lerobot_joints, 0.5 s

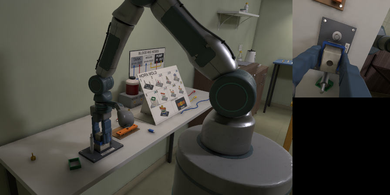R joints -26 41 116 -1 26 -77, 451 200 59, -5 -3 -100, -97 -23 6, 48. Torso joints 251. Base. Camera -284 595 542, 73 -60 -33, -62 -78 5
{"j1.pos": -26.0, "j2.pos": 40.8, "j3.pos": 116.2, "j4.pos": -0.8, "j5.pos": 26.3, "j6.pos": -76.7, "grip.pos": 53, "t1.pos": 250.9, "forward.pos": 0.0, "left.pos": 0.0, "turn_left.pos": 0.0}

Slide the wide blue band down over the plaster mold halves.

{"j1.pos": -25.9, "j2.pos": 42.8, "j3.pos": 115.7, "j4.pos": -0.7, "j5.pos": 25.2, "j6.pos": -76.9, "grip.pos": 44, "t1.pos": 250.6, "forward.pos": 0.0, "left.pos": 0.2, "turn_left.pos": 0.0}
